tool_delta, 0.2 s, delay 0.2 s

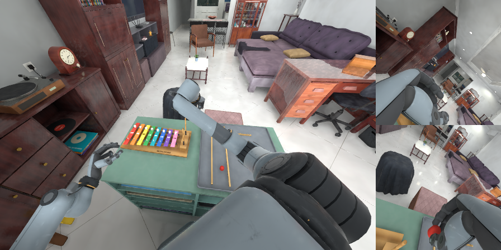R 39 456 544, 0 100 -1, 46 1 89, 14, tips 16 31 123, 25 62 125, 6 60 124, -14 43 57. L -315 475 309, 75 0 67, 66 8 -74, 26, tips 17 -26 124, 25 -68 124, 6 -68 125, -13 -40 66. Base. Head -32 46. Camera 681, 0 72 70, 100 0 0

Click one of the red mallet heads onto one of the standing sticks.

R536465484500501474486t504526490i499483494m500489495r500499500 L500500500500500500501t500500500i500500500m500500500r500500500 B500500500 E500500
